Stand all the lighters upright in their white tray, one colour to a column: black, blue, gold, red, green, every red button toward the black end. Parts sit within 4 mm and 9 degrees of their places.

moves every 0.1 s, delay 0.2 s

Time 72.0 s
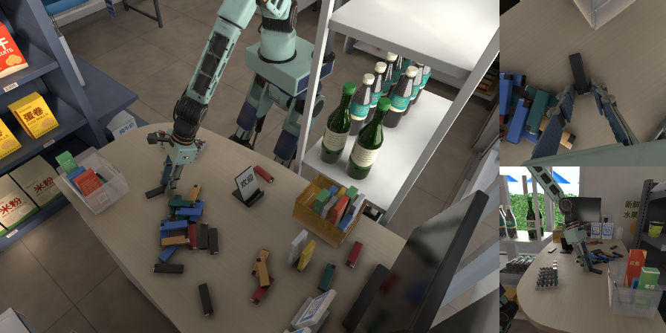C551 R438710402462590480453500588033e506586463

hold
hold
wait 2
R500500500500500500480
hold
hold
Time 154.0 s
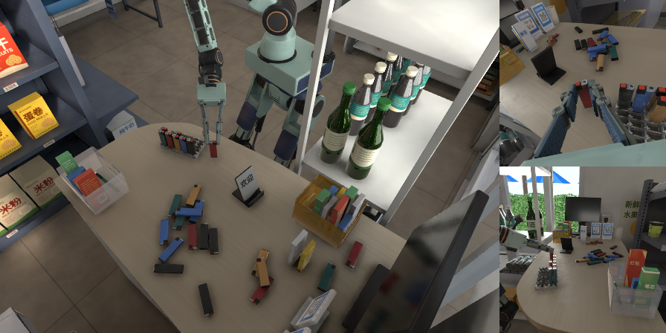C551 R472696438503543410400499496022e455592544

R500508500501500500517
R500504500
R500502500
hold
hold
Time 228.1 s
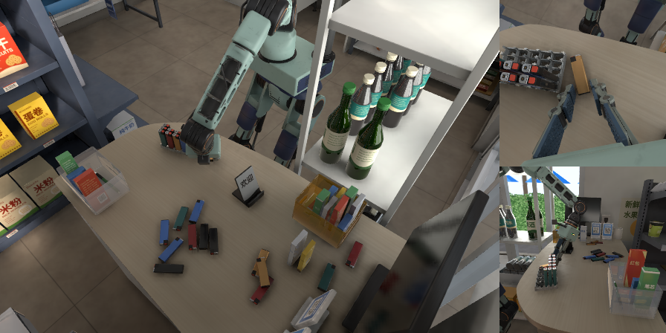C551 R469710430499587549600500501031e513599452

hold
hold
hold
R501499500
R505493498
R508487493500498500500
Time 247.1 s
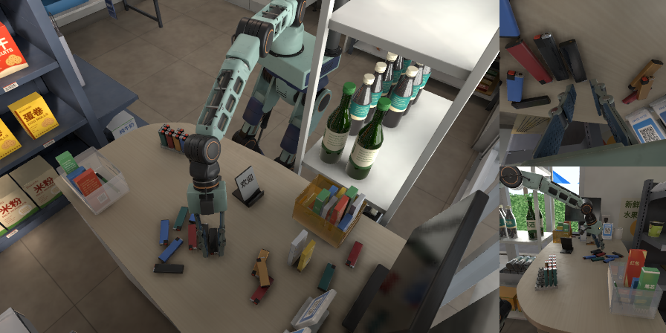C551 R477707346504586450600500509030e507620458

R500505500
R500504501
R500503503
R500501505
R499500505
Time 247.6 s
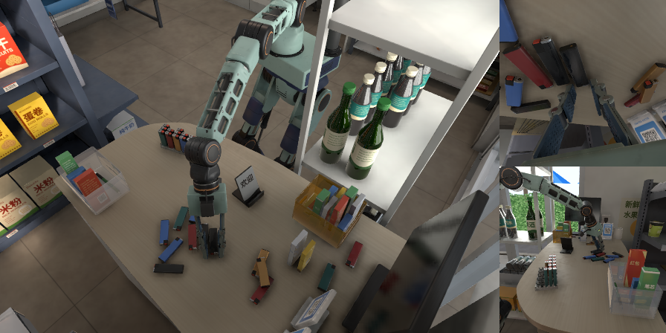C551 R477709347504586450600500509030e506621458

R499500506
R500500506
R500501505
R500502502
R500503500
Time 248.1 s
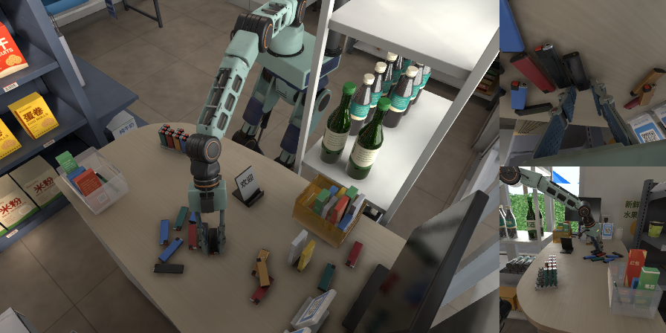C551 R477709350504586450600500509030e506617460

R500500500
hold
hold
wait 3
R500500500500500500484
hold
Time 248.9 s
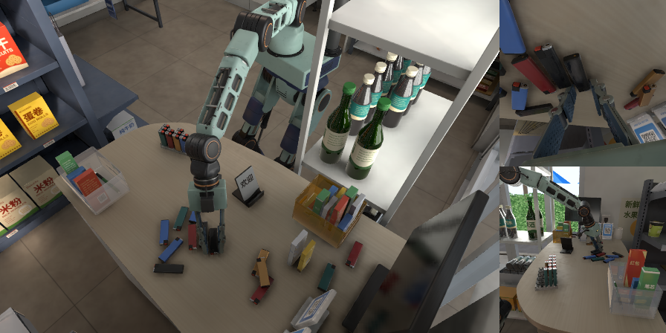C551 R477709350504586450600500509030e506617460

hold
hold
hold
hold
R500492500
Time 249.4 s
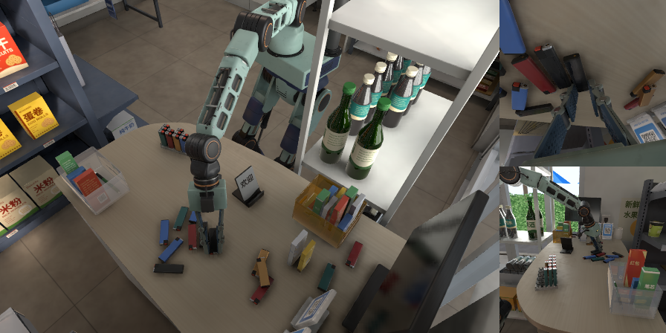C551 R477709350504586450600500509022e506617460

R499485503500499500500
R497484522501492501500
R496488543502484501500
R495492556503479500500
R495497560503477499500
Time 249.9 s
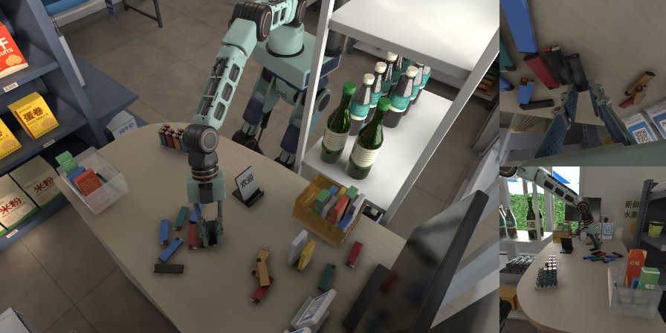C551 R476704359508587451598502520022e502606465

R496501560502476499500
R496501560501476499500
R495501560501477499500
R495502560500477498500
R496506554499479497500
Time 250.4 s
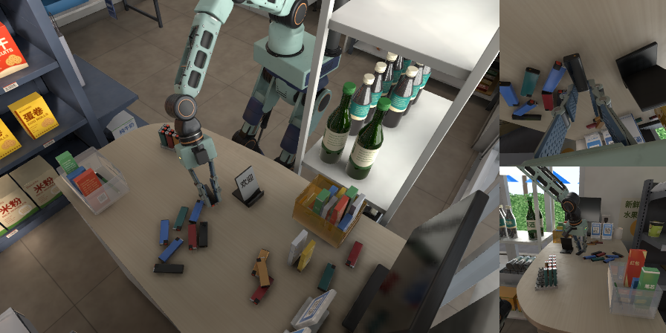C551 R474703392527588461581502559022e487592483

R496510546499482498500
R497511527500489499500
R500510509
R500509501
R500507500500500500511
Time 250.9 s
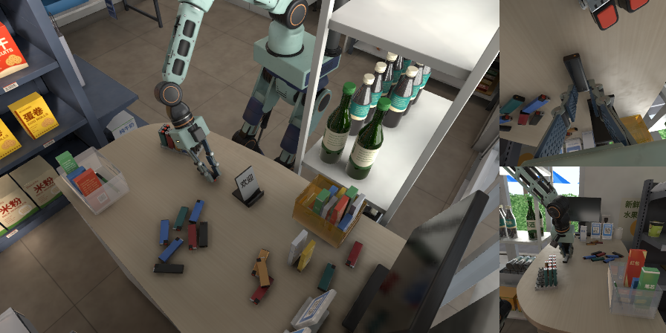C551 R473708411538587468563501578022e478592492

R499504500
hold
hold
hold
hold
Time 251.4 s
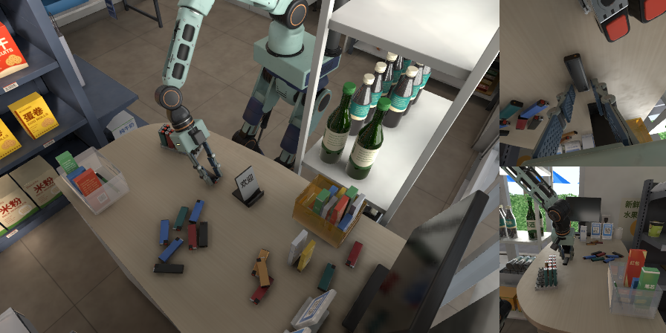C551 R473710411538587468563501578034e478594492

R500491500
R500483500502500503500
R502484499511500513500e533479484
R505490497521500524500e556480466
R505494495524500530500
R504496496525500531500
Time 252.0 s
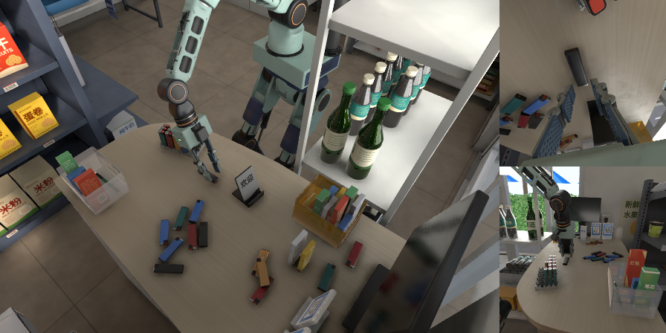C551 R473704411521596483563500578034e491586485

R503499497525500532500
R503503496525500533500
R503506496518500525500
R502509498509500512500
R499507501
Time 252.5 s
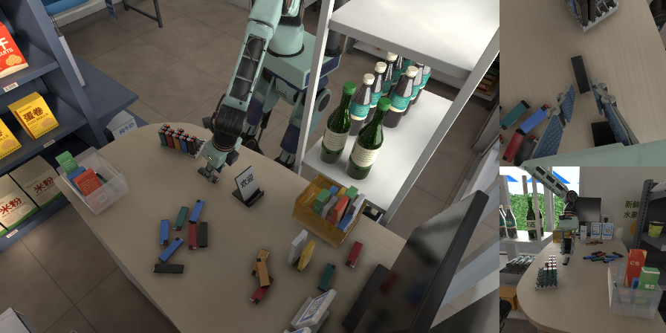C551 R475704408469592525564501577034e524597463

hold
hold
hold
R500501500
R501506500
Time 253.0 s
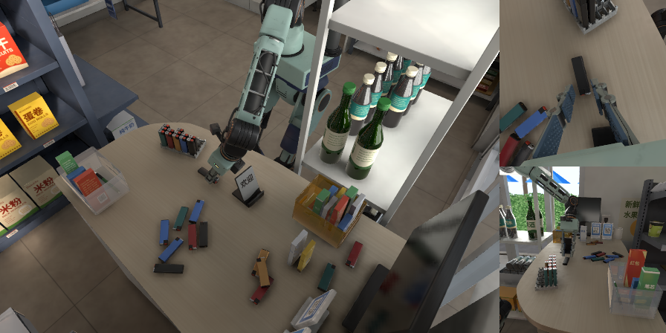C551 R475706408467591527564500577034e525600461

R501510500
R501510500
R500507500500501500480
hold
hold
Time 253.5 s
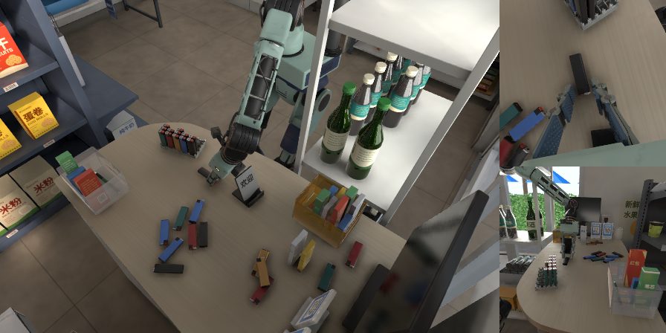C551 R476710408467590527564500577033e525602460

hold
R500501500
hold
R500500500
R500492500
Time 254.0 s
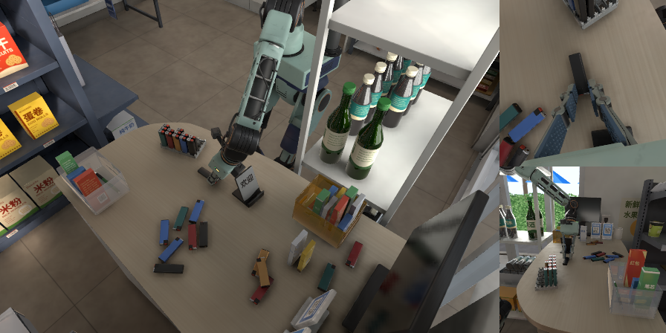C551 R475710408467590527564500577022e525602460

R498483501498499497500
R488477506492498484500
R476477511486498470500
R469480513481497464500
R468485513479496463500
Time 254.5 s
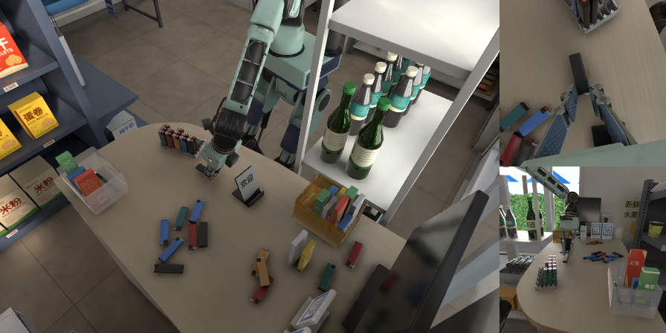C551 R471702411487598516562495579022e512592469

R470488513478496463500
R468489512476497462500
R467490512474498462500
R468491512473498463500
R472495512475498468500
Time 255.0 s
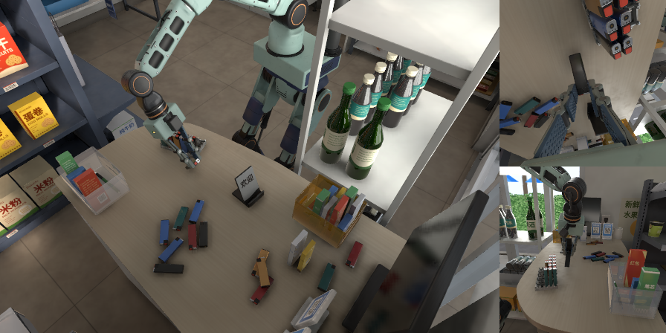C551 R454695418552583478550492586022e471602493

R478500510480499474500
R485505507485500481500
R493509504492500489500
R498510502497500496500
R501509500
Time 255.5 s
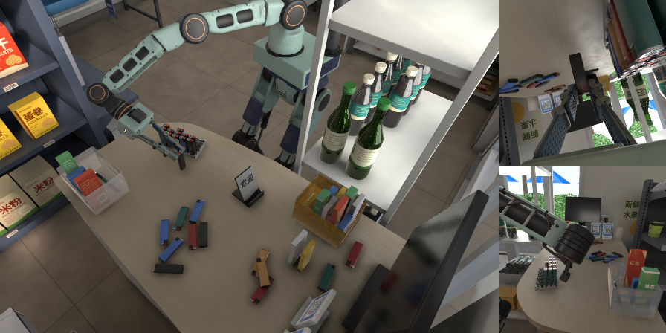C551 R443695423579544458547500588022e457641500

R500507500500500500518
R500505500
R500502500
hold
hold
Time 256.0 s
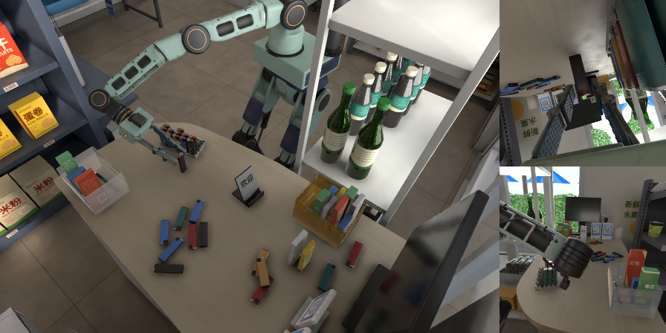C551 R444698423580543458547500588041e458645499

hold
R500499500502500504500
R501498499505500509500
R503497498509500517500
R504497498513500525500
R506495498516500532500
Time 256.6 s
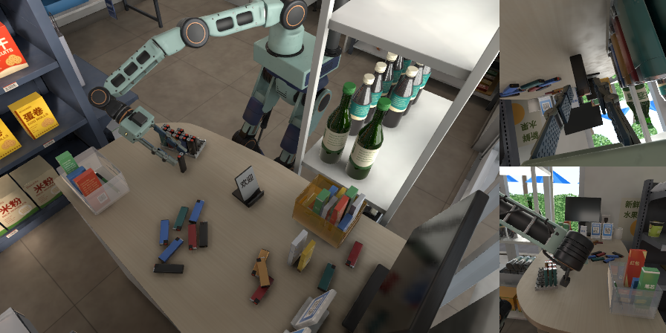C551 R444698423575552460547500588041e458629500

R507495498519500536500
R507496498520500537500
R507498497520500537500
R508499496519500537500
R509499495519500537500
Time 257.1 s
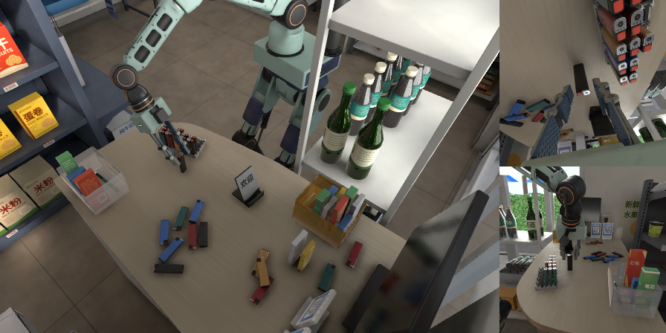C551 R447696421528595485547500588041e483590489

R507499495515500529500
R505500496510500519473
R501501500506500510500
R501501500
R500501500501500501500
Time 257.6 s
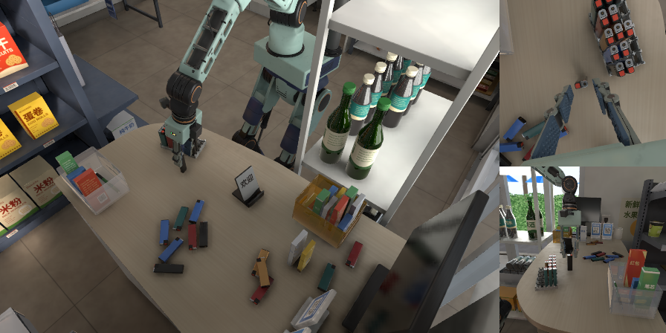C551 R451695419478597511547501588039e508585475

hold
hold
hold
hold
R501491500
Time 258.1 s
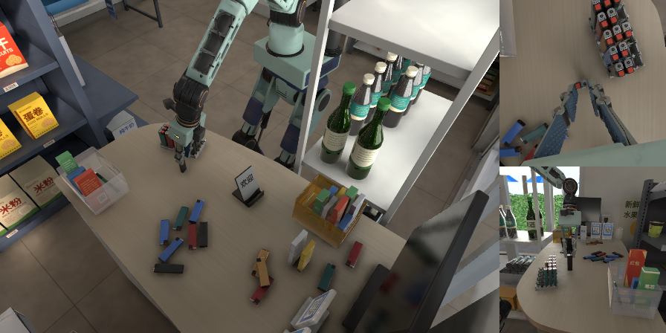C551 R451695419476596512547501588022e509586475

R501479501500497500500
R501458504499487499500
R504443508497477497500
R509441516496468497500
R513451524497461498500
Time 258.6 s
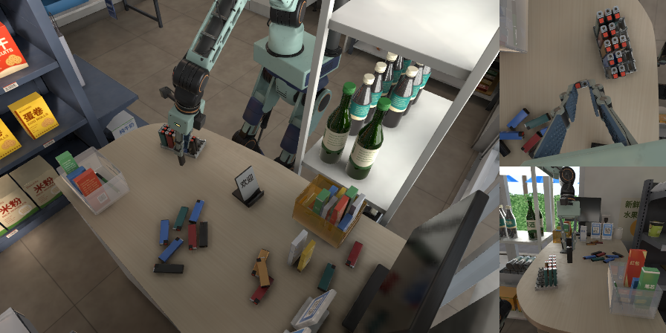C551 R452679421476597505530502596024e511575485

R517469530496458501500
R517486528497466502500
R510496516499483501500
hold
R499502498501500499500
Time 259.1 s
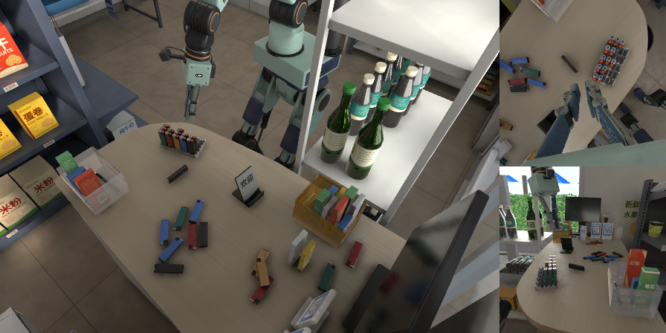C551 R460664434477596485469508595014e517558510

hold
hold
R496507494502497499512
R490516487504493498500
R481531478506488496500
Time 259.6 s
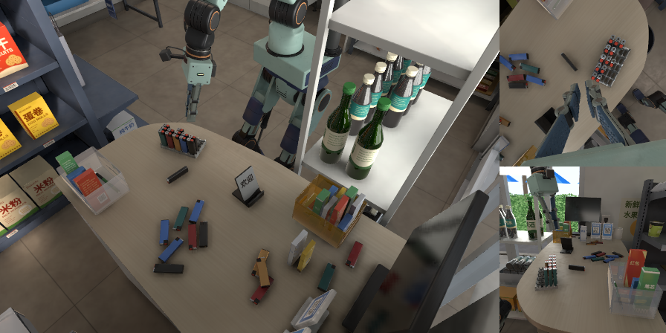C551 R459665432478597486468506594014e515559508

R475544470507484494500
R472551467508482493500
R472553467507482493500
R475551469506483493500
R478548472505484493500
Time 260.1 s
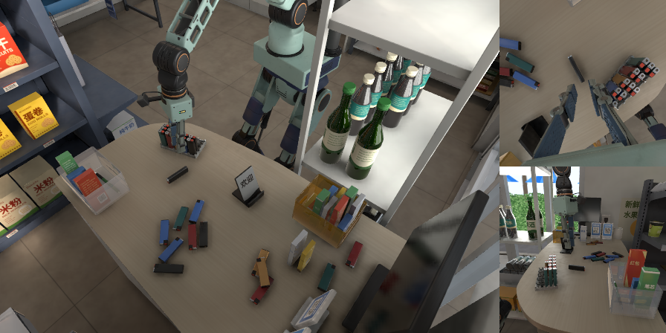C551 R446688417493600496442499582026e494583487

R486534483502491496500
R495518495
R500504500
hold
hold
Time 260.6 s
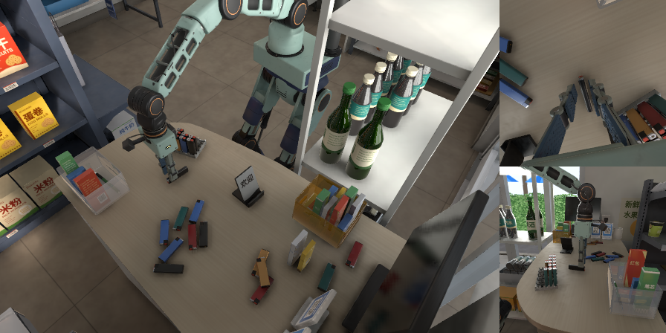C551 R439703410500600500431500572025e484604478

hold
R500498500500492500500
R500497500500483500500
R500497500500472499500
R500498500501462499500
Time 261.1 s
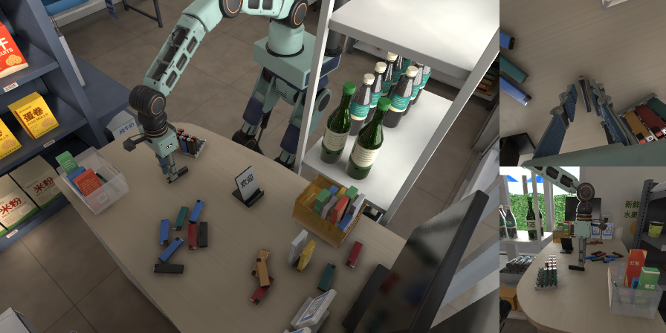C551 R439702410500600500422500563026e484603478

R499499500501457499500
R500498499500456498500
R500498500500456498500
R500499500500456498500
R499499500500457498500
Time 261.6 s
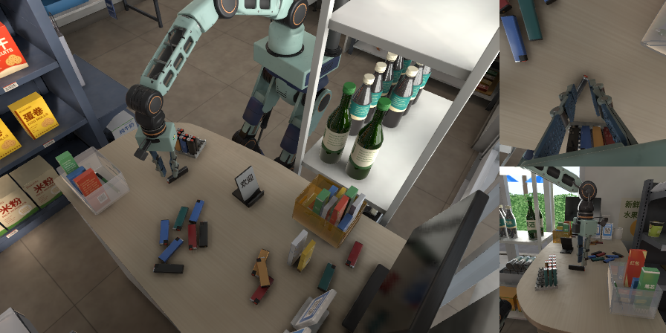C551 R439701409501600502401502489026e481606480

R499498500500457498500
R500498499499457497500
R500499499499456497500
R499499500499456497500
R501499500499456497500
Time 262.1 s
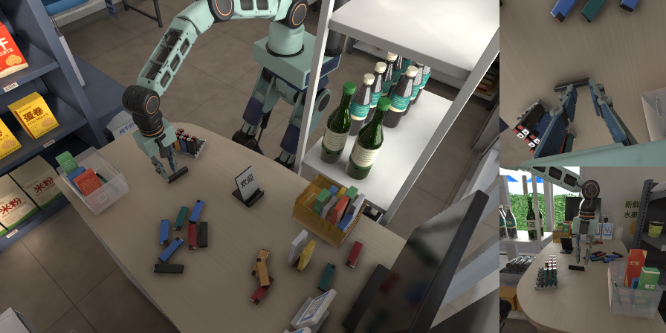C551 R439700409503600504441505419026e477610481

R500498500499457497500
R500498500499457497500
R500499500498457497500
R500500500498457496500
R499501500498457496500
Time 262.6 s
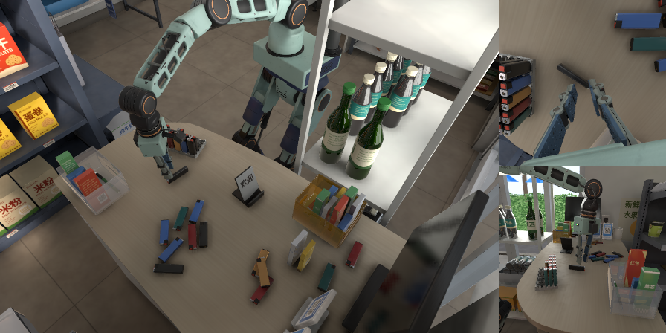C551 R439700409505600506521505402026e476614481

R500505499498460497500
R500507499499475498500
R500508500
R500506500
R500502500
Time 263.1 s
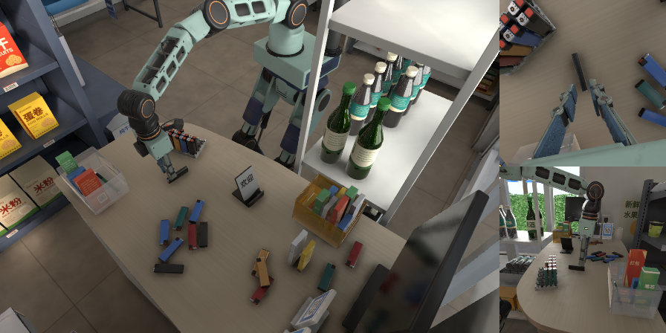C551 R439702409507600507569501428026e475618480

hold
hold
R500504500499498500500
R500508501499497500500
R500510500
R500511500
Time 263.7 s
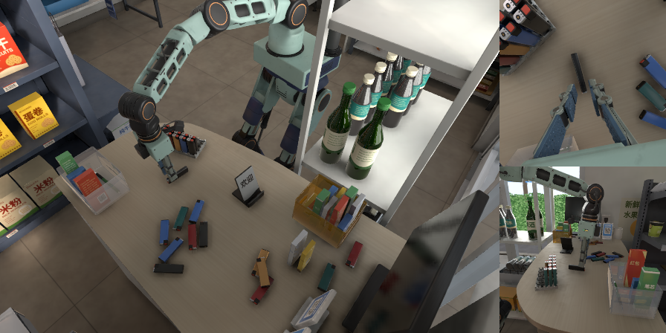C551 R439704409506600507570500429026e474618481

R500511500
R500509500
hold
R500501500
R500500500500500500474
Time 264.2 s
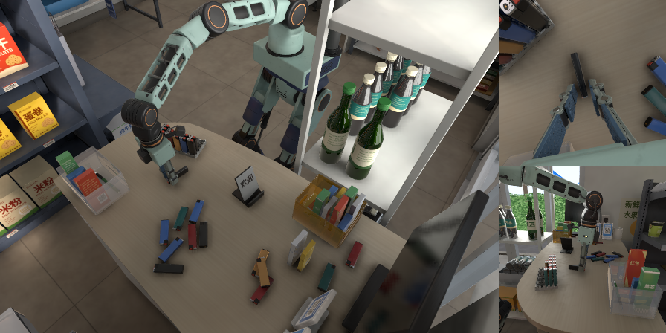C551 R439709409506600507571500429026e474621480

hold
R500500500
hold
hold
hold
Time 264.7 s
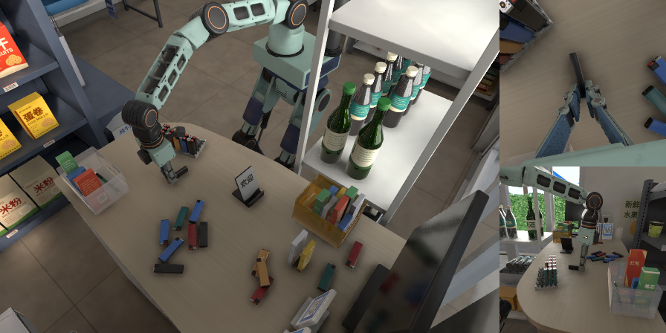C551 R439709409506600507571500429011e474621480

hold
hold
R500491500
R499483500499503500500
R498482501497518498500e492489513
R497486501495535495500
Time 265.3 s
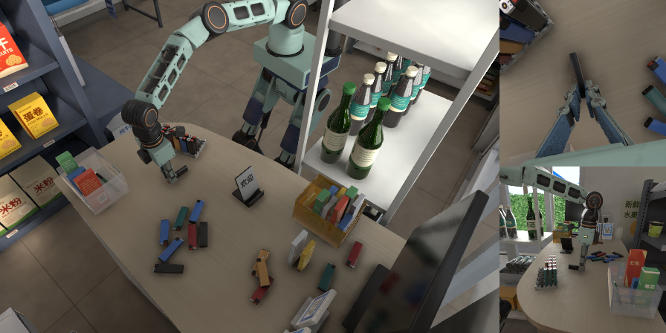C551 R439707409506600506570500429010e474618481

R495491502494542492500
R495494501495543490500
R495495501496544489500
R496496501498542487500
R496496502499542485500
